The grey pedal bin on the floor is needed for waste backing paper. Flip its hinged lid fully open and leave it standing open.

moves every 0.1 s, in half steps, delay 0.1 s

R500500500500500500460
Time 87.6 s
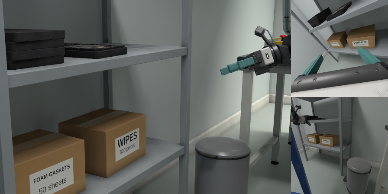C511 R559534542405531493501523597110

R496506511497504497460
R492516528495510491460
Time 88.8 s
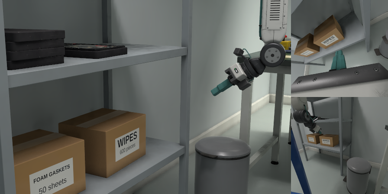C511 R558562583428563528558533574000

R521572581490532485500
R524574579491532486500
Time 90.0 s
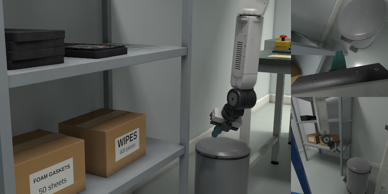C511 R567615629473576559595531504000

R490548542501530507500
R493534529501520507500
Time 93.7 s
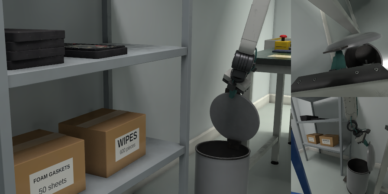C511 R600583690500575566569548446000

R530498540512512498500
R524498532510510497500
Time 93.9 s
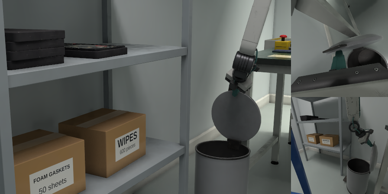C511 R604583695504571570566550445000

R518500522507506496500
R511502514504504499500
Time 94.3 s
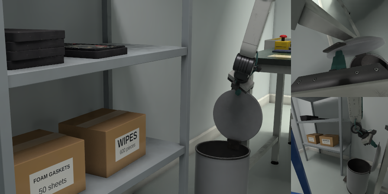C511 R607583700508568573565552444000

hold
hold
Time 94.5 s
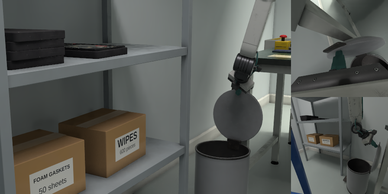C511 R607583700508568573565552444000

R491486476499496498540
R482472453497492497540
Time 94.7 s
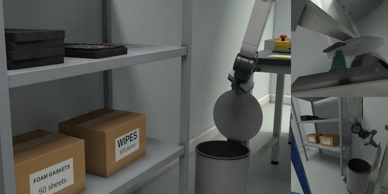C511 R606582698508568573565552445000

R476462437497490497540
R475458430497488497540
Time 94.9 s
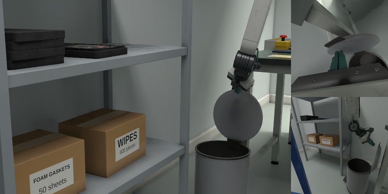C511 R604578691506569572568550447033

R473456426497488497540
R474458428497488497540
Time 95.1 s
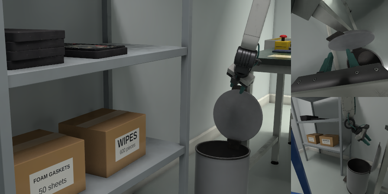C511 R601573683503569572571549450071

R480466441497490497539
R485476460499492498500
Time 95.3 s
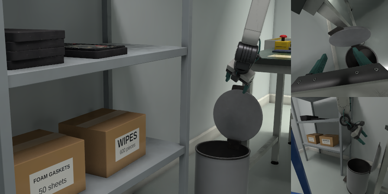C511 R598569676501570572574548452109

R493488479
hold
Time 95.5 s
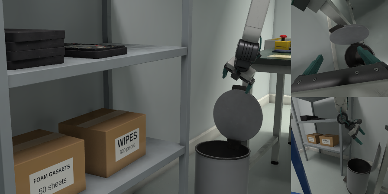C511 R597567673499570571575548454110

R500500500
hold
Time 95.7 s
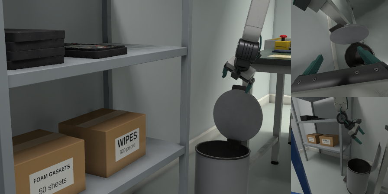C511 R597567673499570571575548454110

hold
R500500500
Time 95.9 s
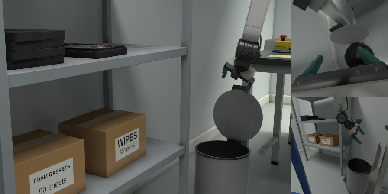C511 R597567673499570571575548454110

hold
hold
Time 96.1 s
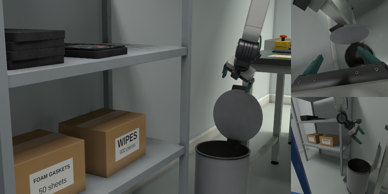C511 R597567673499570571575548454110

hold
hold
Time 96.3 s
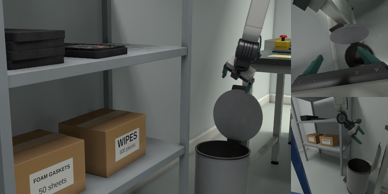C511 R597567673499570571575548454110

done
